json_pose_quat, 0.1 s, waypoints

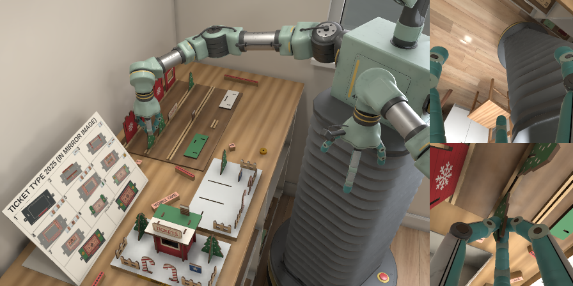R 490 -588 89, 0 0 -100, -49 87 0, 0, tips 0 -8 146, 5 5 145, -5 5 146. L 310 89 317, 0 0 -100, 0 -100 0, 142, tips 0 82 147, 71 -41 147, -71 -41 147. Base. Camera 1051 421 1053, -48 -56 -67, -76 65 0
{"right": {"position": [0.490, -0.588, 0.089], "rotation": [0.001, 0.255, -0.967, -0.002], "gripper": 0.000, "thumb": [0.000, -0.008, 0.146], "index": [0.005, 0.005, 0.145], "middle": [-0.005, 0.005, 0.146]}, "left": {"position": [0.310, 0.089, 0.317], "rotation": [0.001, -1.000, 0.000, 0.001], "gripper": 0.142, "thumb": [0.000, 0.082, 0.147], "index": [0.071, -0.041, 0.147], "middle": [-0.071, -0.041, 0.147]}, "base": [0.000, 0.000, 0.000]}

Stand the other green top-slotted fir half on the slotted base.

{"right": {"position": [0.489, -0.573, 0.124], "gripper": 0.047, "thumb": [0.000, 0.023, 0.121], "index": [-0.030, -0.017, 0.106], "middle": [0.030, -0.018, 0.106]}, "left": {"position": [0.310, 0.089, 0.316], "rotation": [0.001, -1.000, 0.000, 0.000]}}
